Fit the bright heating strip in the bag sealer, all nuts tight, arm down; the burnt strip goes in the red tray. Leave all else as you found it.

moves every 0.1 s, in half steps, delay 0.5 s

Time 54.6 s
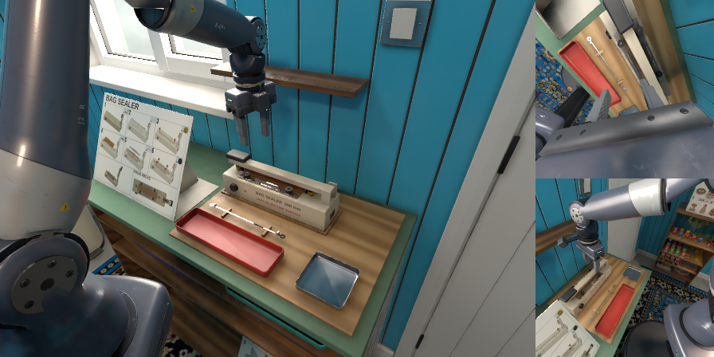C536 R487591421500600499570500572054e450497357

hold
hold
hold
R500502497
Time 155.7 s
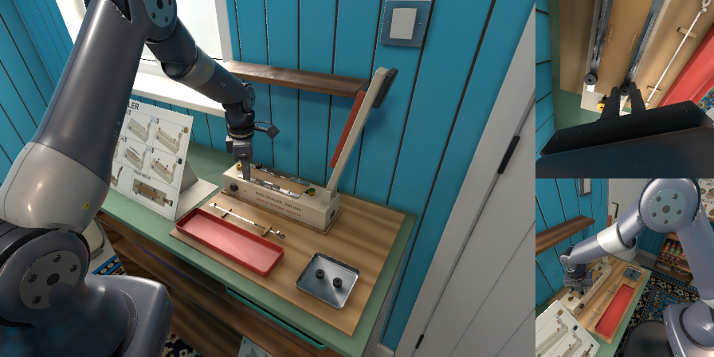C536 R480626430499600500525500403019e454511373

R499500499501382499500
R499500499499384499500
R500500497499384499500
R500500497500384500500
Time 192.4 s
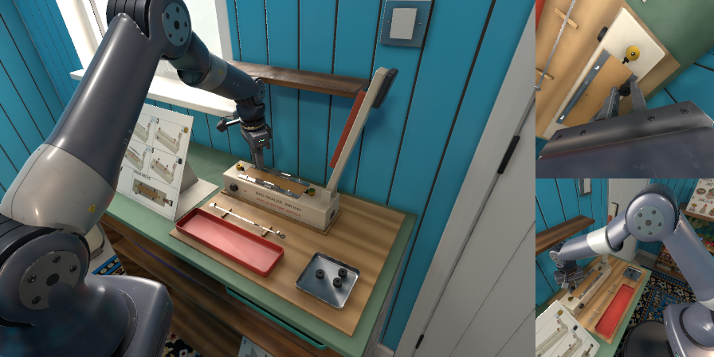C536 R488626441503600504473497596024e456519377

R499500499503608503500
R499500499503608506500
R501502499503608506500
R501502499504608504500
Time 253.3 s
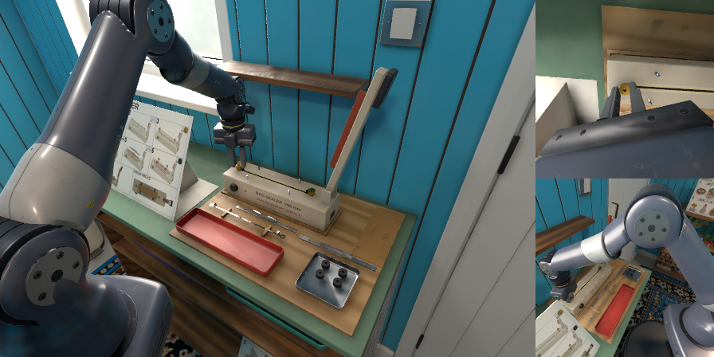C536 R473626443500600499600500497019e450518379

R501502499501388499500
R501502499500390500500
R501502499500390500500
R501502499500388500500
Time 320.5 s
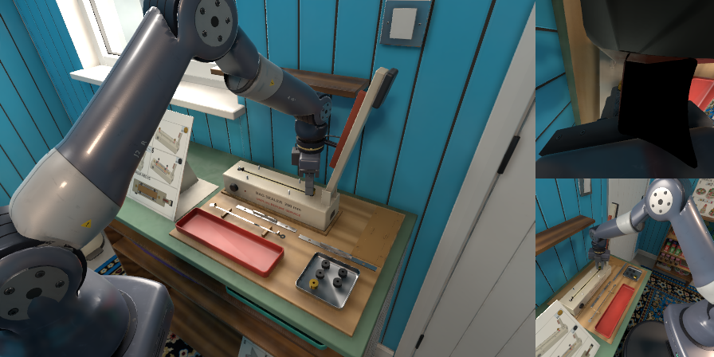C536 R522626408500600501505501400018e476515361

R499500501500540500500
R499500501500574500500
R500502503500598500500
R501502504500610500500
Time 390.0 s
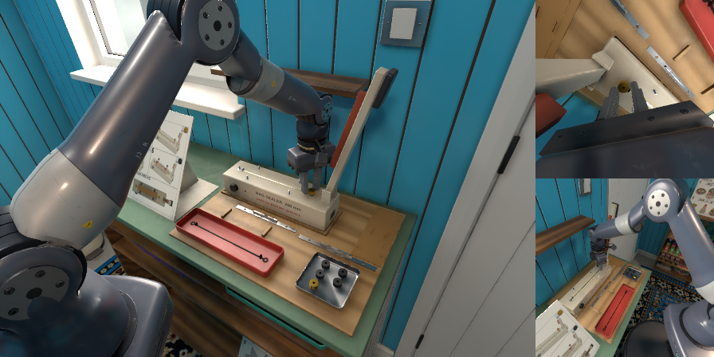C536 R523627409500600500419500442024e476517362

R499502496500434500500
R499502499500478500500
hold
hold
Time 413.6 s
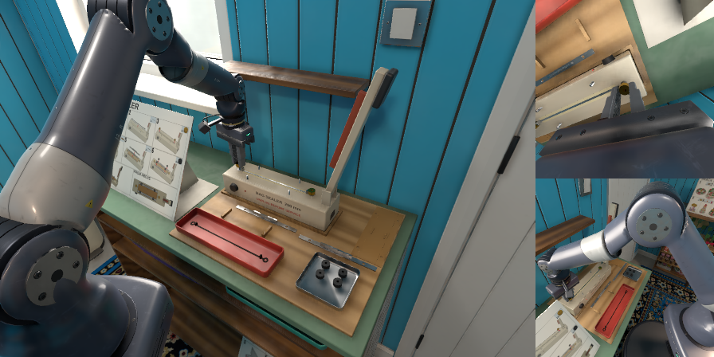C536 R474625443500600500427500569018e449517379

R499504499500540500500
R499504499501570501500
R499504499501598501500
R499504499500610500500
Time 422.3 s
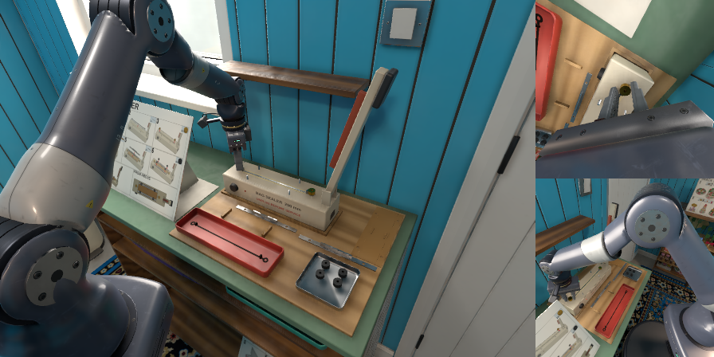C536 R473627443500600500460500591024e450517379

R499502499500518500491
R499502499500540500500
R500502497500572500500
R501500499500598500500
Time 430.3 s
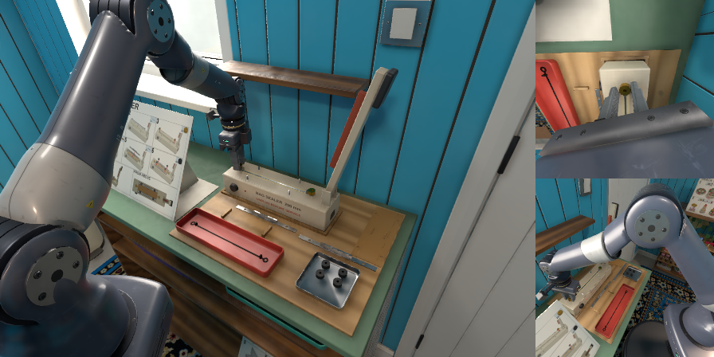C536 R473626443500600500511500599024e450518379

hold
R500502497501498499500
hold
R499500499500500500500
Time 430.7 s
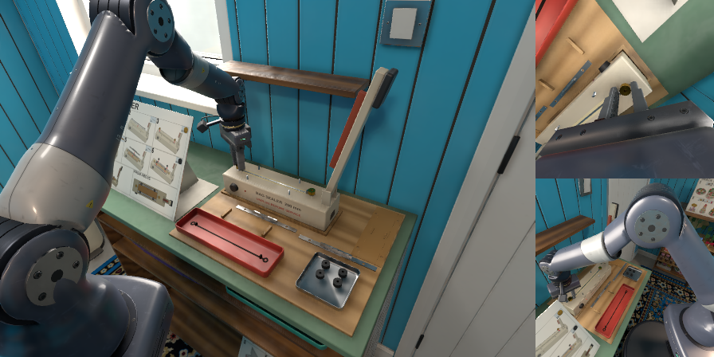C536 R473626443500600500434500575024e450518379

hold
R500500497500502500492
R500500497500518500500
R500502497500538500500
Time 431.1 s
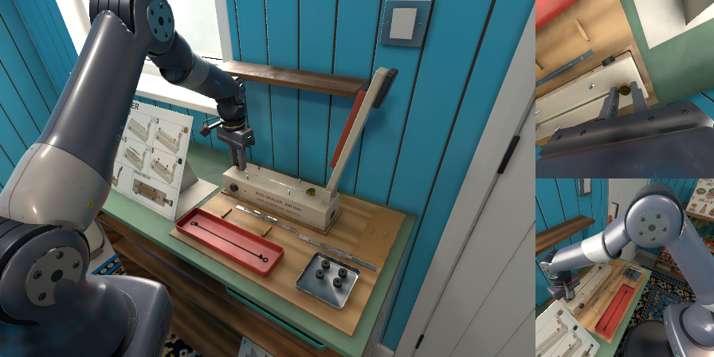C536 R473627443500600500427500569024e450517379

R500502497500570500500
R500500497500598500497
R500500497500610500500
R500500497500610500500
R500500497500610500500
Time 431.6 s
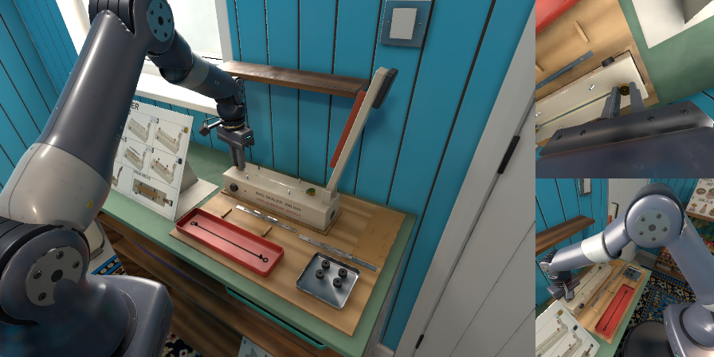C536 R473626443500600500434500575018e450517379

R500500497500612500500
R500500497500612500500
R500500497500612500500
R500500497500612500500
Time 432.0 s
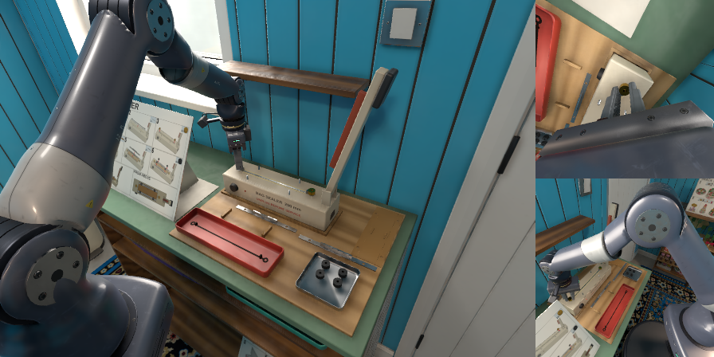C536 R473627443500600500502500600018e450517379

R500500497500612500500
R500500497501610501500
R500500497501612501500
R500500497499612501500
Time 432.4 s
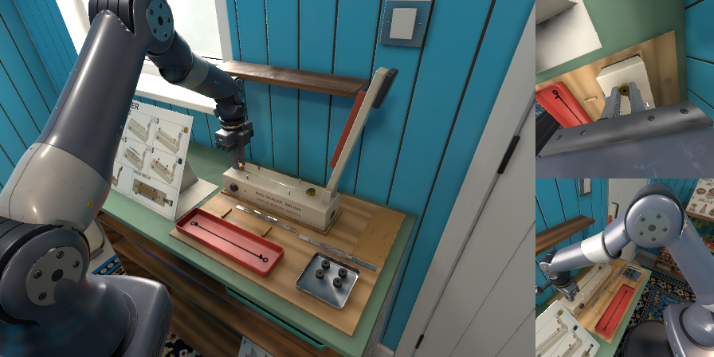C536 R473627443500600500576500565018e449517379

R500500497499602501500
R500500497500564500500
hold
hold
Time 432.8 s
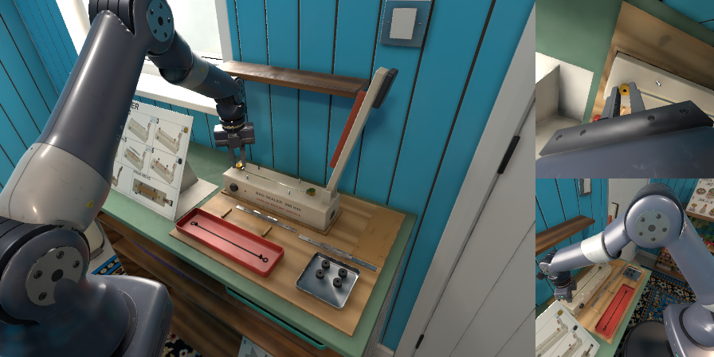C536 R473627443500600500599500485018e450517379

R500500497500500500500
hold
R500500497500496500506
R500500497500482500500
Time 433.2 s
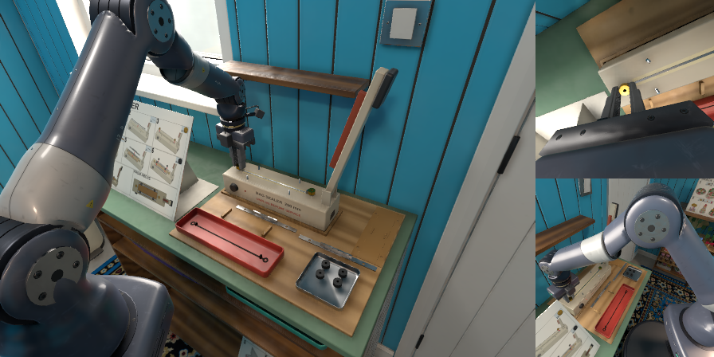C536 R473627443500600500573500431018e450518379

R500500497500462500500
R499502499500430500500
R499502499500402500500
R499500499500390500500
R500500497500390500500
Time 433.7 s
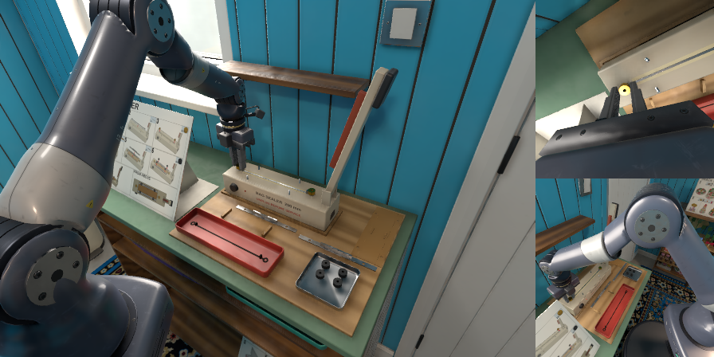C536 R473626443500600500577500436024e450518379

R501500499500388500500
R500502500500390500500
R499502499500390500500
R499500499500388500500
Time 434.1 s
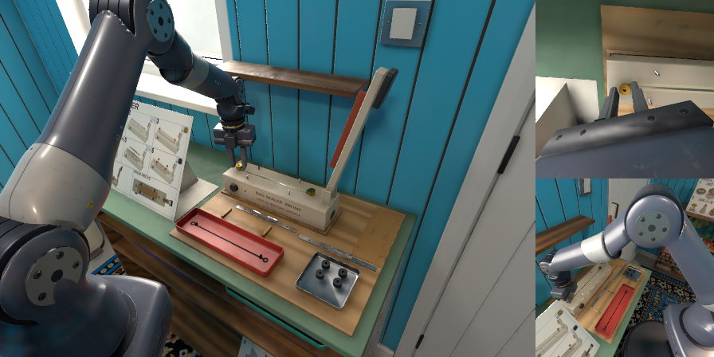C536 R473626443500600500600500497024e450518379

R500500497501390499500
R501502499501388499500
R500502497500388500500
R499500499500388500500
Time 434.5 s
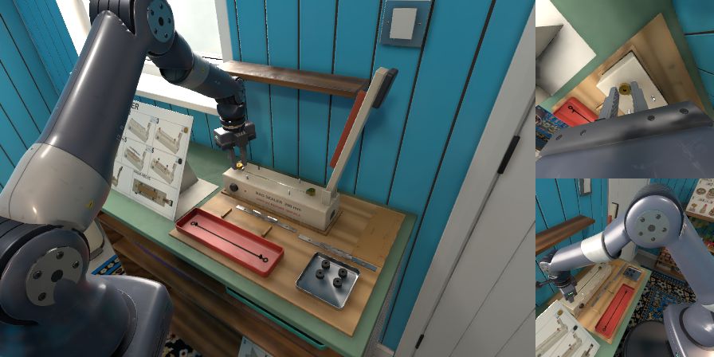C536 R473627443500600500568500573024e450518379

R499500499500390500500
R501500499500398500500
R501502499500438500500
R500502497500478500500
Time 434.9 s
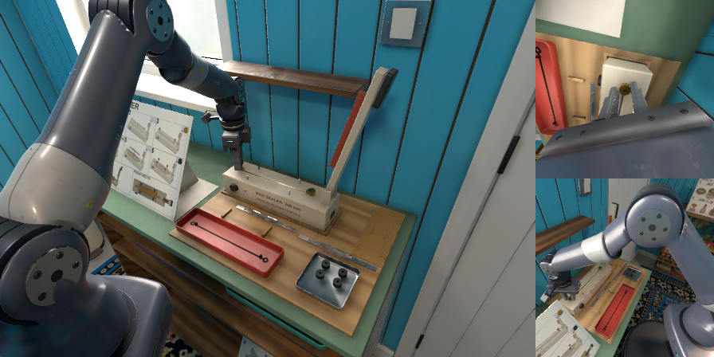C536 R473627443500600500489500599024e450517379

hold
hold
R500500500500518500492
R500500500500540500500
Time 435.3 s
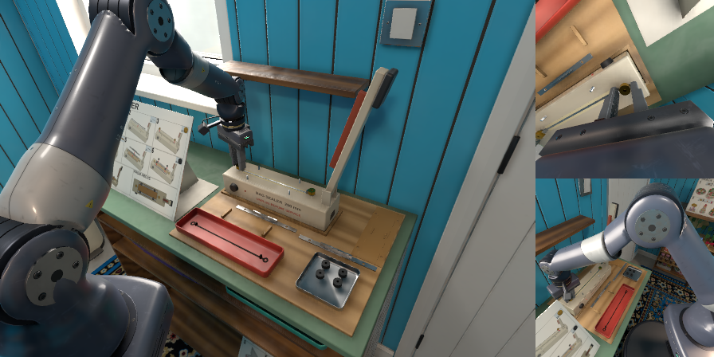C536 R473627443500600500428500570024e450518379

R500500497500572500500
R500500497500598500500
R500500497500610500500
R500500497500612500500
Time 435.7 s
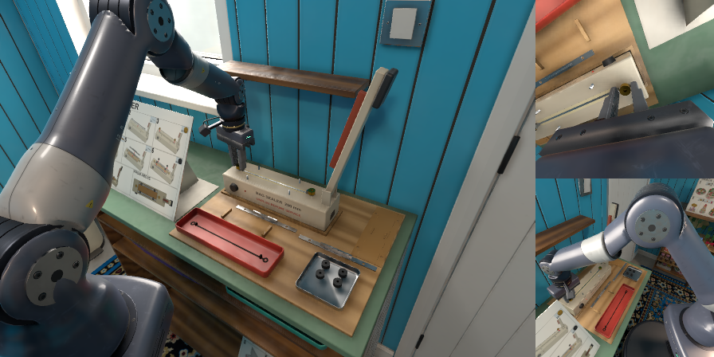C536 R473627443500600500431500572019e450518379

R500500497500612500500
R500500497500612500500
R500500497500612500500
R500500497500610500500
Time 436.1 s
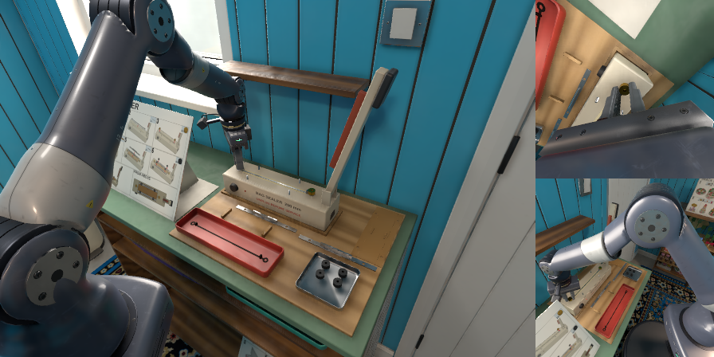C536 R473627443500600500491500600018e450518379

R500500497500610500500
R500500497500612500500
R500500497500610500500
R500500497500610500500
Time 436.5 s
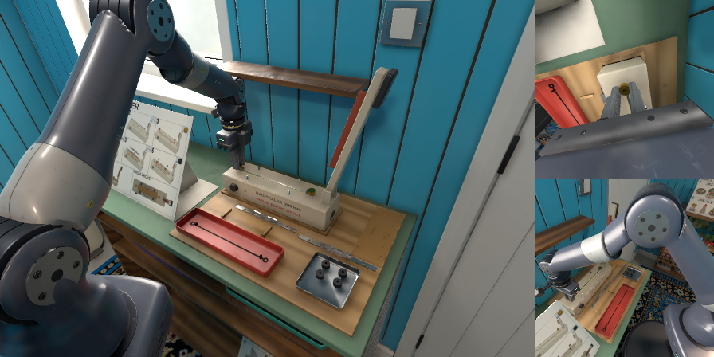C536 R473627443500600500569500572018e450517379

R500500497500612500500
R500500497500606500500
R500500497500564500500
R500500497500522500500
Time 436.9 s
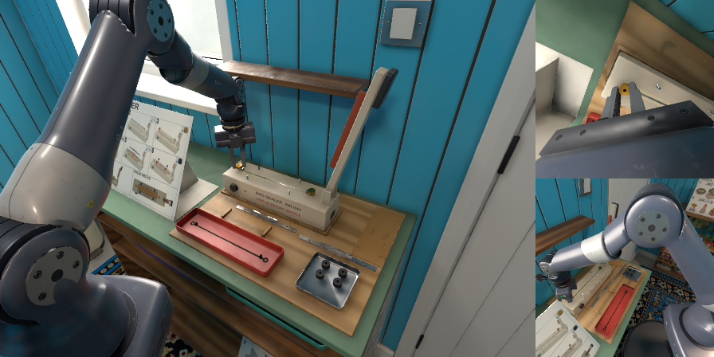C536 R473627443500600500600500496018e450517379

hold
hold
R500500497500482500506
R500500497500460500500
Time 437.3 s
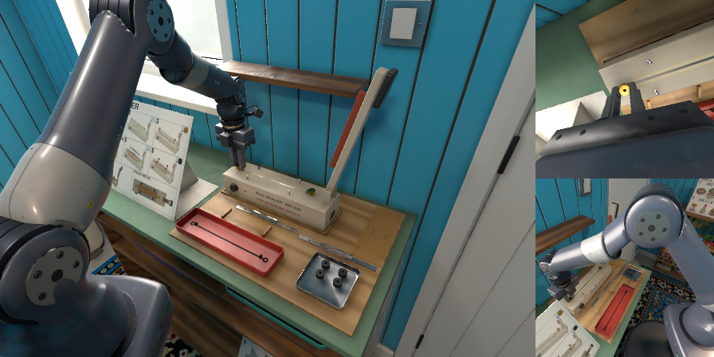C536 R473627443500600500574500432018e450518379

R500500497500430500500
R499500499500402500500
R500500500500390500500
R500502500500390500500
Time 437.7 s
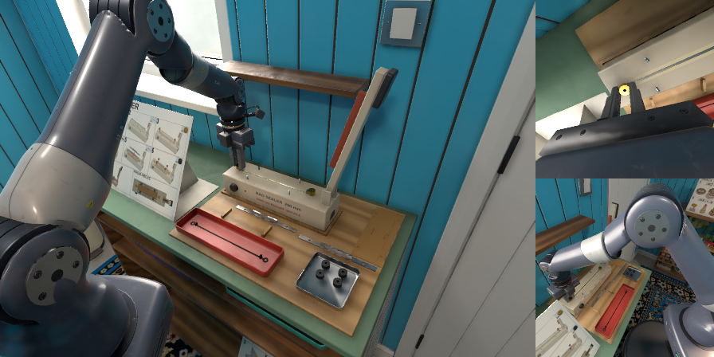C536 R473627443500600500576500435022e450518379

R500502497500390500500
R500500497500388500500
R499500499500388500500
R499502499500388500500
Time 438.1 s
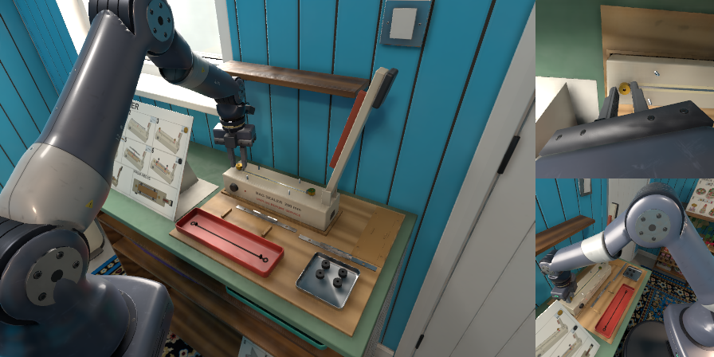C536 R473626443500600500600500497024e450517379

R499502499500388500500
R501500499500390500500
R501500499501390499500
R500502497501388499500
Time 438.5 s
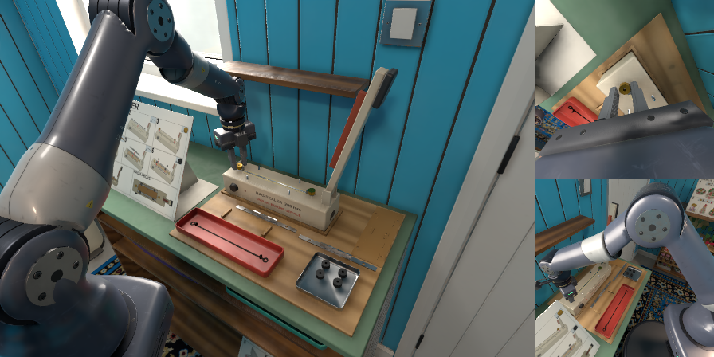C536 R473626443500600500568500573024e450517379

R499502499500388500500
R499500499500398500500
R500500497500438500500
R500500497500478500500
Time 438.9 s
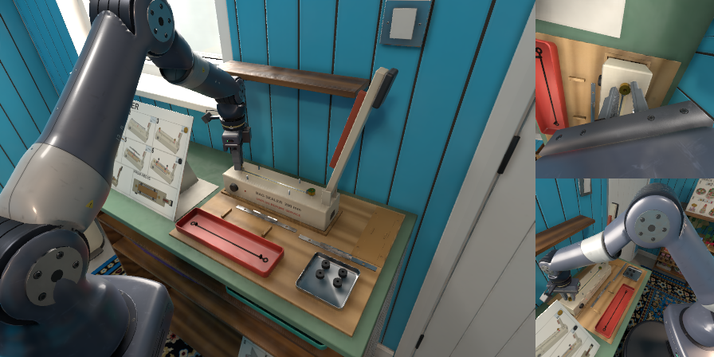C536 R473626443500600500490500599024e450517379

hold
hold
R500502500500518500491
R500502500500540500500
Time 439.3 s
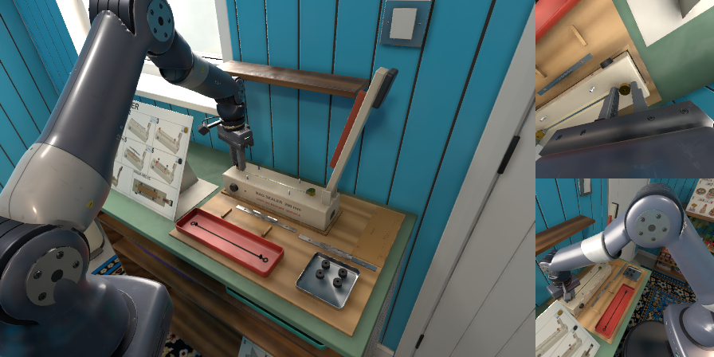C536 R473626443500600500428500570024e450517379

R500500497500572500500
R500500497500598500500
R500500497500608500500
R500500497500610500500
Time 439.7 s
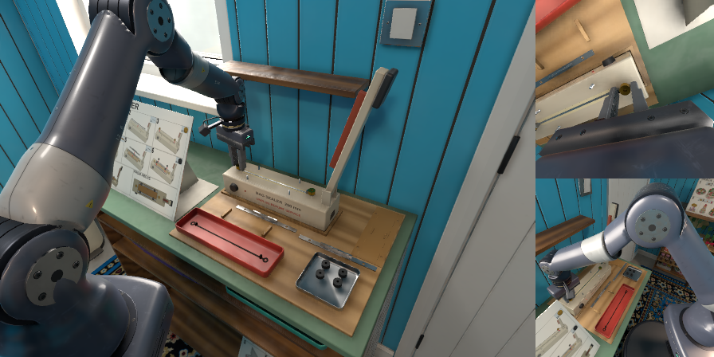C536 R473626443500600500431500572023e450518379

R500500497500612500500
R500500497500612500500
R500500497500612500500
R500500497500610500500
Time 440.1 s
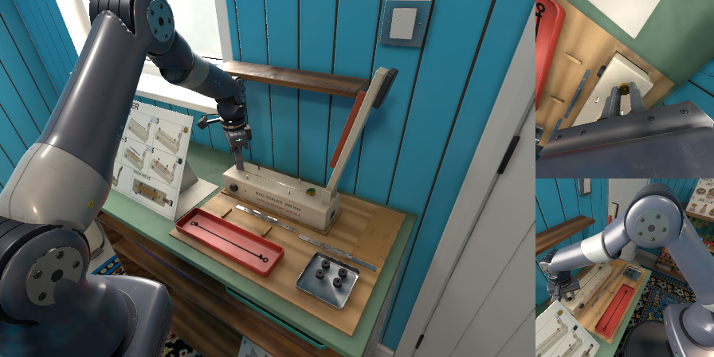C536 R473627443500600500491500600018e450518379

R500500497500610500500
R500500497500612500500
R500500497500612500500
R500500497500610500500
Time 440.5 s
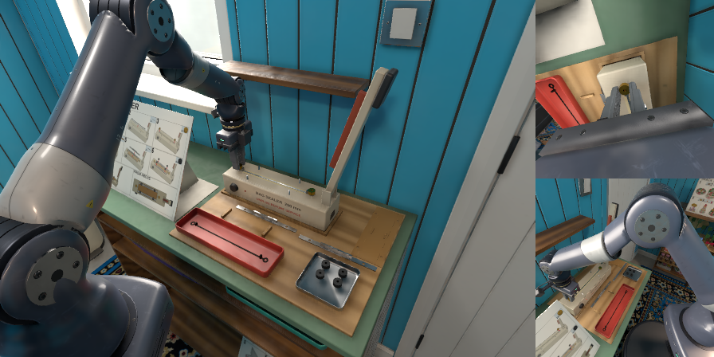C536 R473627443500600500569500572018e450518379

R500500497500612500500
R500500497500604500500
R500500497500564500500
R500500497500522500500
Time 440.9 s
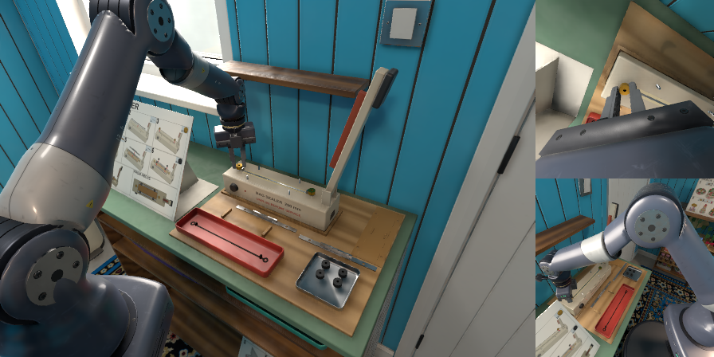C536 R473627443500600500600500496018e450518379

hold
hold
R500500497500482500510
R500500497500460500506
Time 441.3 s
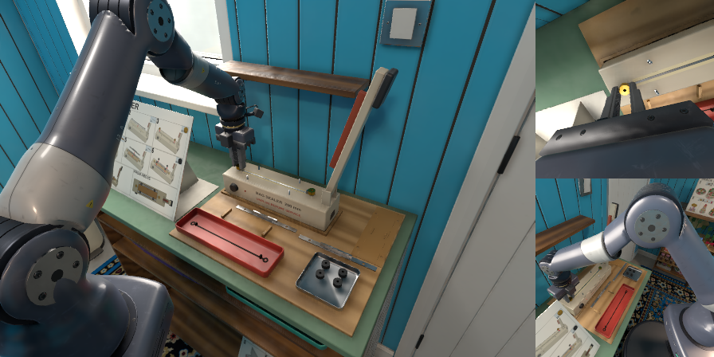C536 R473627443500600500574500433018e450518379

R500500497500430500500
R500500500500402500500
R500500500500390500500
R499502499500388500500
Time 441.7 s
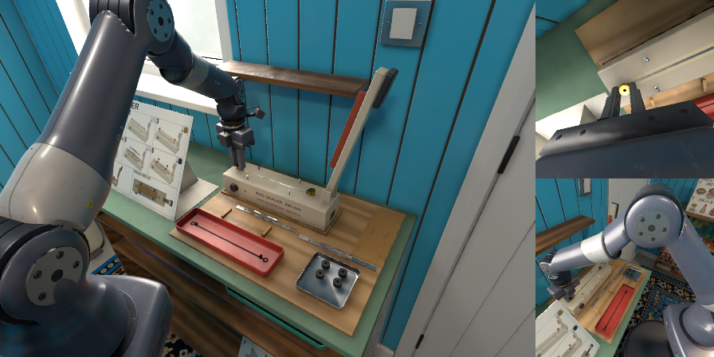C536 R473627443500600500576500435023e450517379

R499502499500388500500
R500502497500390500500
R500500497500388500500
R501500499501388499500
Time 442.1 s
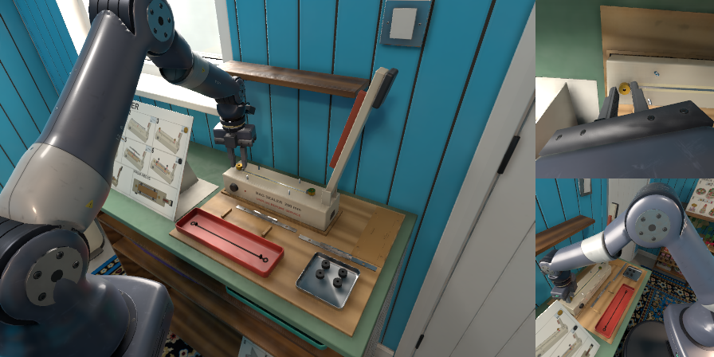C536 R473626443500600500600500496024e450517379

R500500500501388499500
R499502499500390500500
R499502499500390500500
R500500497500388500500
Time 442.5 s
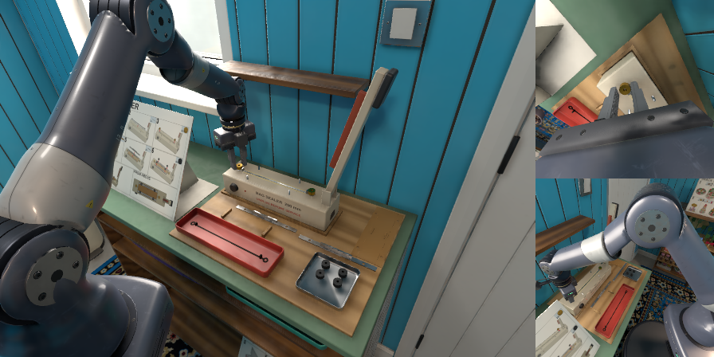C536 R473627443500600500568500573024e450518379

R500500497500388500500
R501500499500396500500
R501502499501436499500
hold
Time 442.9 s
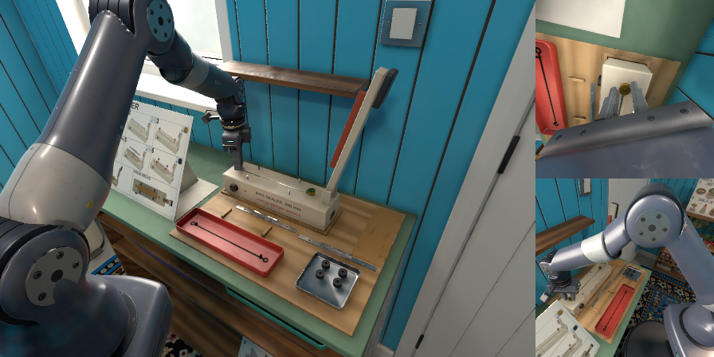C536 R473627443500600500490500600024e450518379

R499500499500498500500
R499500499
hold
R500502497500502500486
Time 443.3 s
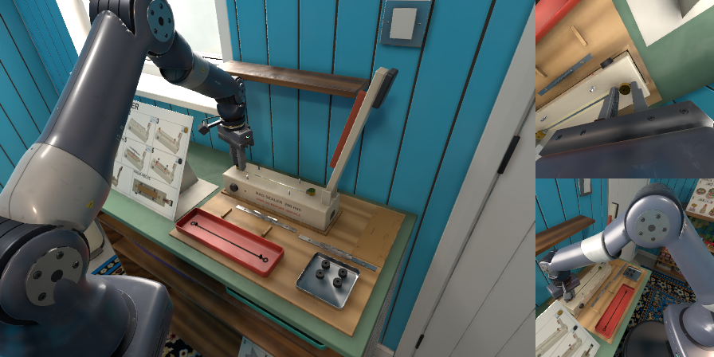C536 R474627443500600500428500570024e450517379

R500502497500518500500
R500500497500538500500
R500500497500566500500
R500500497500590500500
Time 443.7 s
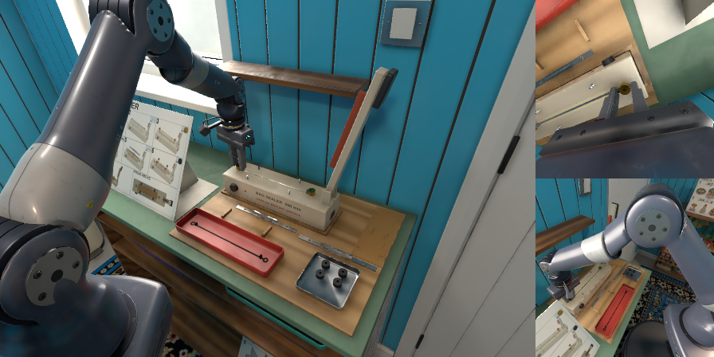C536 R473626443500600500428500569024e450517379

R500500497500602500500
R500500497500604500500
R500500497500602500500
R500500497500602500500
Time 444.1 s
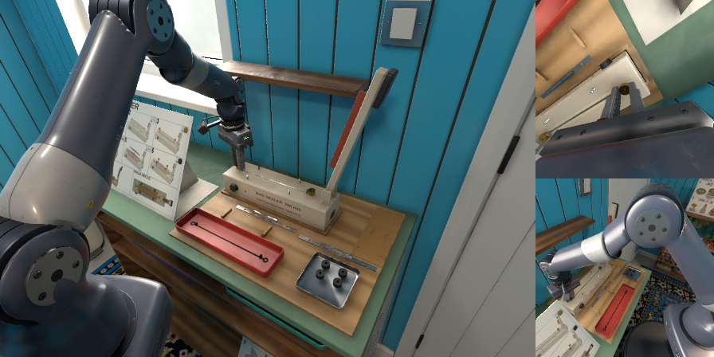C536 R473627443500600500450500587018e450517379

R500500497500602500500
R500500497500604500500
R500500497500604500500
R500500497500602500500
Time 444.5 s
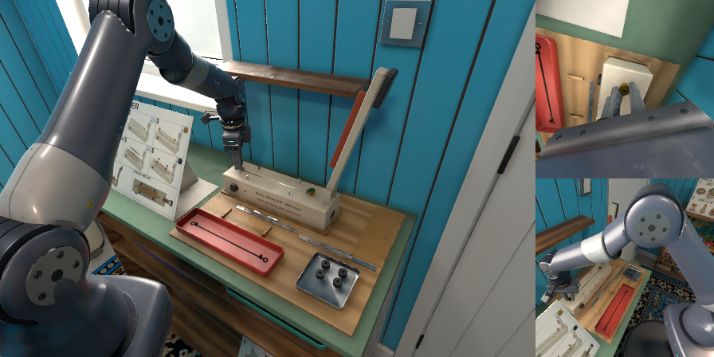C536 R473627443500600500526500597018e450517379

R500500497500602500500
R500500497500602500500
R500500497500602500500
R500500497500602500500
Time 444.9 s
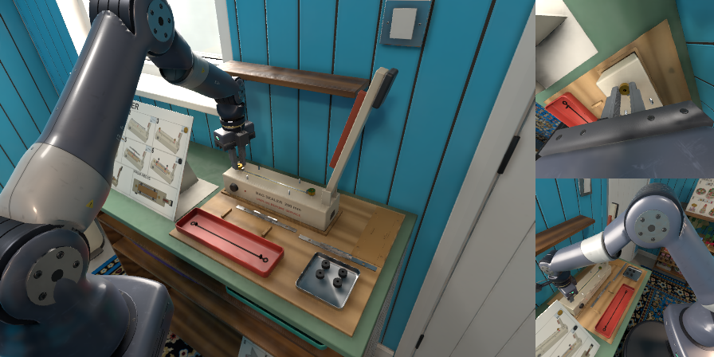C536 R473627443500600500586500550018e450518379

R500500497500604500500
R500500497500594500500
R500500497500558500500
R500500497500520500500
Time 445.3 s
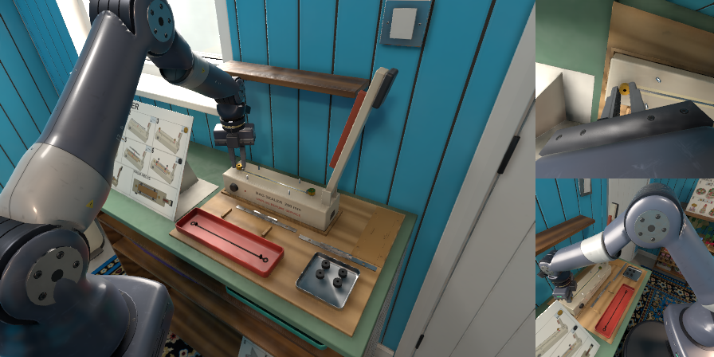C536 R473627443500600500597500475018e450518379

hold
hold
R500500497500462500510
R500500497500424500506
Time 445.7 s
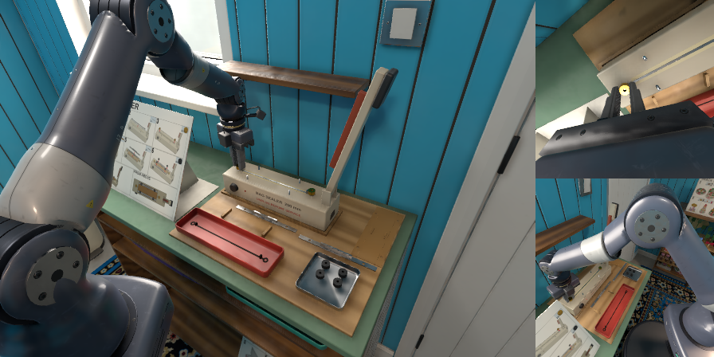C536 R473627443500600500562500422018e450518379

R499500499500412500500
R499500499500410500500
R499500499500408500500
R501502499500410500500
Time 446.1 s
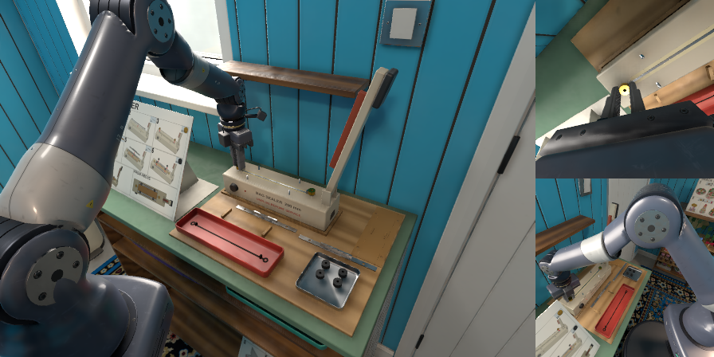C536 R473627443500600500570500428023e450518379

R501502499500410500500
R499502499500410500500
R499500499500410500500
R499500499500416500500
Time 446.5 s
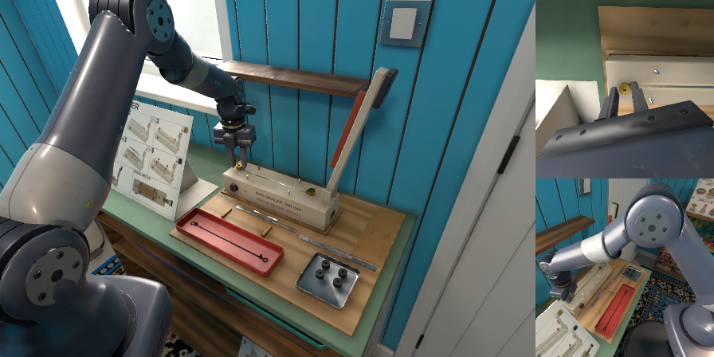C536 R473626443500600500599500489024e450517379

R501500499500448500500
hold
hold
hold
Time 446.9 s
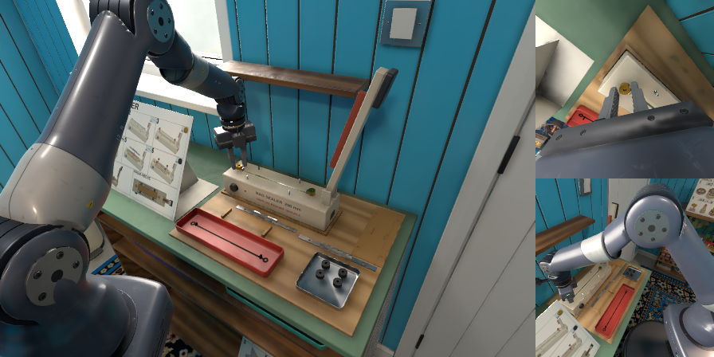C536 R473627443500600500584500555024e450518379

R499502499501538499487
R499502499503576500500
R500500497501588501500
R500500497499590501500
